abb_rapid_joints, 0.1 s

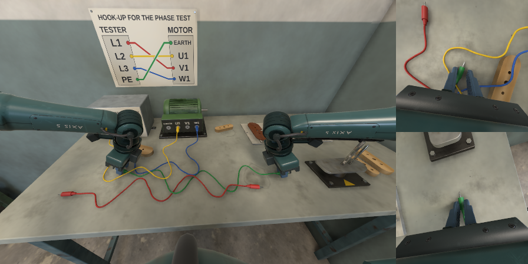R joints 114 54 -122 120 -95 95 -25, 387 -316 16, -1 -42 -91, -100 4 -1, 11. L joints 115 36 -124 111 -91 87 -33, 441 238 19, 9 41 -91, 97 -22 0, 22. Torso joints 247. Base. Head -4 35. Camera 117 -6 392, 81 -6 -58, -7 -100 0
T_ROB_R: MoveAbsJ [113.6,54.2,-121.7,120.0,-95.2,95.0,-25.1], vmax, fine, tool0;
T_ROB_R: g_MoveTo 11.0;
T_ROB_L: MoveAbsJ [115.1,35.9,-123.8,110.9,-91.2,87.1,-33.3], vmax, fine, tool0;
T_ROB_L: g_MoveTo 22.2;
Set_torso [247.5];
Set_base [0.0,0.0,0.0];
Set_head [-4.0,35.5];

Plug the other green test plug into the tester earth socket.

T_ROB_R: g_MoveTo 0.5;
T_ROB_L: MoveAbsJ [115.2,36.7,-123.9,113.4,-94.0,85.6,-37.5], vmax, fine, tool0;
